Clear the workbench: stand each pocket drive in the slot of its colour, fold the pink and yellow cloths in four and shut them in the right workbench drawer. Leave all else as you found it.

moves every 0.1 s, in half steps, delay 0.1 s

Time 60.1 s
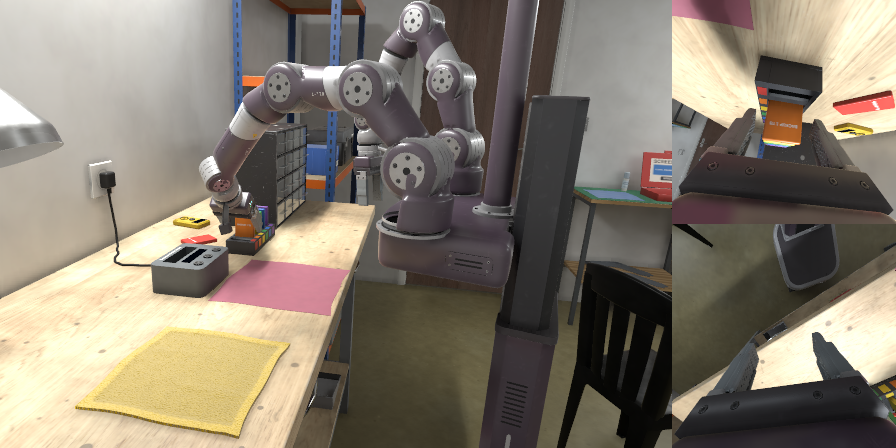C516 R526576572507600495447500415076e550459553 L442590545512570570401500517076e478501479

L499472486
L498458479493502505500
L496452472482504511500
L492456465470508518500
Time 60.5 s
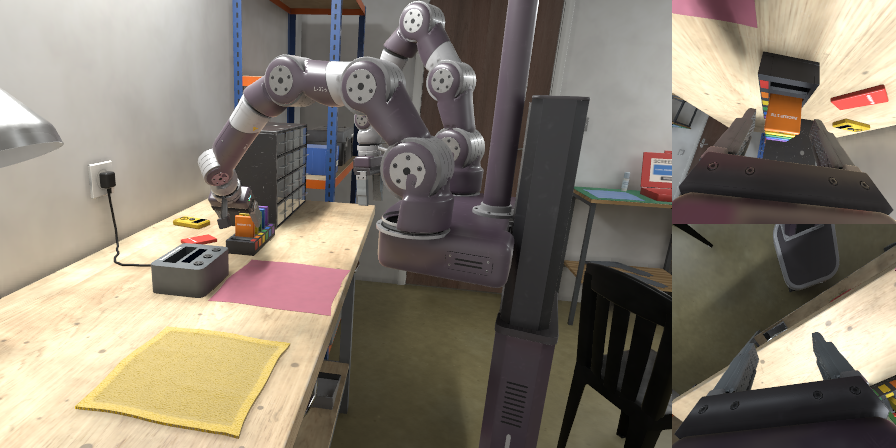C516 R526576572507600495447500415076e550459553 L442585543511572569402499517076e480496478

L486464454457514526500
L477472440452516532500
L470474426452516534500
L466476414452518534500
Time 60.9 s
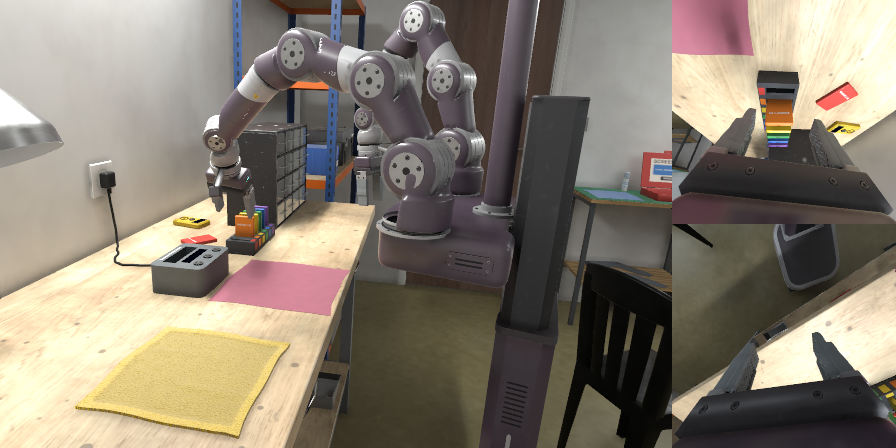C516 R526576572507600495447500415076e550459553 L438578533502589546405488528076e485485477

L465476402450520536500
L465476394453522536500
L466476387457522534500
L469478384460520531500
